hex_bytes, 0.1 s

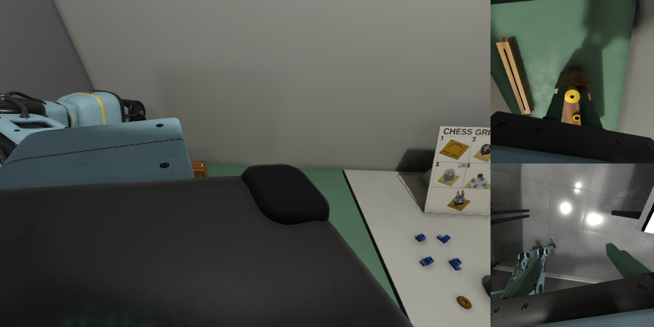R 458 191 -458, 0 100 0, 34 0 -94, 110. L -351 505 598, 1 100 0, 36 -1 93, 24. Base. Head 70 40. Camera 625, 0 64 76, 100 0 0

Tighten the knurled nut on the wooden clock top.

8008008008008008000008058048008008018E2DED800800800800800
